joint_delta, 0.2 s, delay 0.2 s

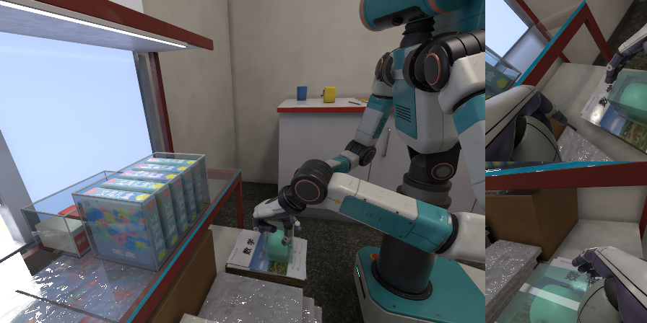R joints 20 11 -47 91 15 -37 56, 456 134 136, -11 66 -74, 99 9 -6, 93, tips 15 -22 116, 21 116 111, 4 118 115, -12 118 111, -29 113 90. L joints 0 39 7 120 49 -67 -12, 454 299 247, 0 0 -100, -90 43 0, 34, tips 15 -11 122, 15 -84 123, 6 -36 87, -9 -32 79, -18 -33 70. Torso joints 188. Camera 383 774 635, 27 -90 -35, -96 -27 -4

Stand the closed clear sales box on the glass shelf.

R498496500495495503500500t500499500i500497502m500498501r500499501 L500500500500500500500500t500500500i500500500m500500499r500500499l500500501
